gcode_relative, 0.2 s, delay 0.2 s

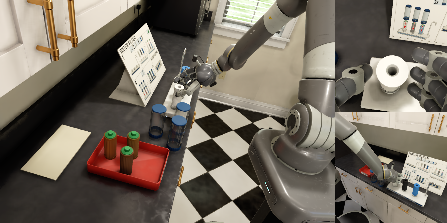R 337 -488 1050, 69 -13 -71, -18 -98 1, 56, tips 0 -40 176, 30 38 178, 0 39 178, -30 38 178. Camera 518 470 1640, -12 -79 -60, -99 4 14

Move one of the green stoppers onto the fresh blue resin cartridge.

G91 G1 X-0.5 Y0.5 Z19.2 A0.1 B0.3 C0.0 S55.4
